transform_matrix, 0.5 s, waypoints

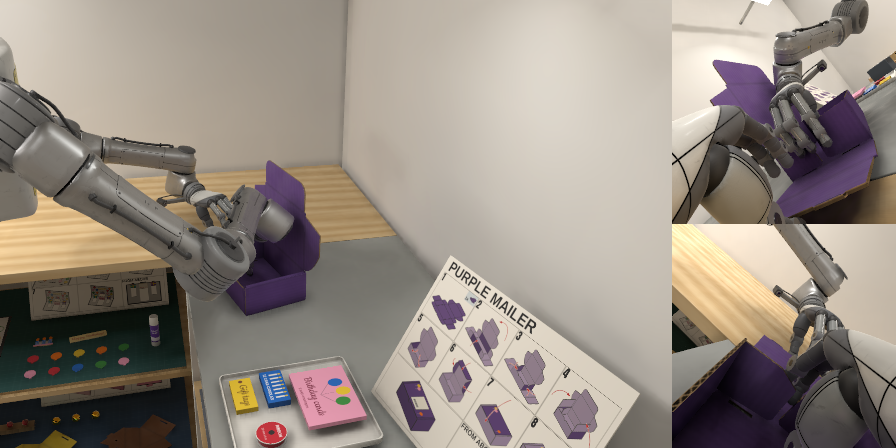R 580 112 36, -1 32 -95, -2 95 32, 72, tips 9 -10 132, 31 78 140, 7 78 134, -13 76 132. L 597 241 37, 17 -65 -74, -19 72 -67, 50, tips 13 -18 134, 25 -84 135, 6 -84 136, -11 -84 131. Base. Camera 5 -1250 817, 49 76 -43, 85 -52 3
right matrix: -1.000 -0.015 -0.007 0.580 -0.017 0.946 0.324 0.112 0.001 0.324 -0.946 0.036; gripper: 0.072; thumb: 0.009 -0.010 0.132; index: 0.031 0.078 0.140; middle: 0.007 0.078 0.134; ring: -0.013 0.076 0.132
left matrix: -0.968 -0.186 0.167 0.597 -0.250 0.720 -0.648 0.241 0.001 -0.669 -0.744 0.037; gripper: 0.050; thumb: 0.013 -0.018 0.134; index: 0.025 -0.084 0.135; middle: 0.006 -0.084 0.136; ring: -0.011 -0.084 0.131
base: 0.000 0.000 0.000

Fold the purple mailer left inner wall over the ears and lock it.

right matrix: -1.000 -0.015 -0.012 0.579 -0.019 0.938 0.346 0.111 0.006 0.346 -0.938 0.029; gripper: 0.048; thumb: 0.009 -0.011 0.132; index: 0.022 0.048 0.132; middle: 0.006 0.054 0.126; ring: -0.011 0.049 0.120
left matrix: -0.969 -0.186 0.163 0.598 -0.247 0.725 -0.643 0.240 0.002 -0.663 -0.748 0.035; gripper: 0.055; thumb: 0.012 -0.014 0.134
